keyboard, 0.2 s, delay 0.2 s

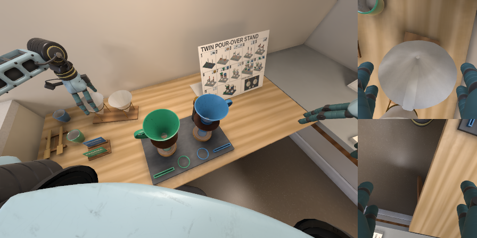R 433 319 158, 0 100 0, -63 0 77, 112, tips 19 -66 131, 19 66 132, -19 66 132, -19 -66 131. L -400 431 376, -1 100 -1, -39 0 92, 112, tips 18 66 132, 19 -66 131, -19 -66 131, -19 66 131. Base. Head 12 57. Camera 1340, 0 84 54, 100 0 0

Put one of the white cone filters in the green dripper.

R> x1 L> x21 thumb 0 -6 0 index 0 7 0 middle 0 6 0 ring 0 -6 0
